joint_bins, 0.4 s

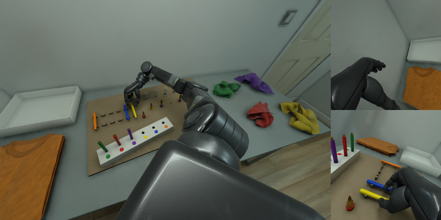R joints 33 59 -22 67 115 -87 -58, 433 -397 860, -22 41 -89, 59 78 21, 13, tips 15 27 124, 15 67 126, 6 43 74, -10 41 66, -22 39 60. L joints 122 17 -52 59 63 -115 33, 524 152 1372, 0 0 -100, -100 0 0, 96, tips 15 12 123, 21 -106 124, 4 -106 125, -13 -107 122, -28 -104 102. Torso joints 282. Base. Head -61 48. Camera 55 -71 1369, 29 -58 -76, -87 -49 4

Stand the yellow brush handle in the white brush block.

125 122 127 120 125 130 119 34 128 128 128 128 128 128 128 128 128 128 128 128 128 128 128 128 128 128 128 128 128 128 255 128 128 128 128 128 128 128 128 128 128 128 128 128 128 128 128 128 128 128 128 128
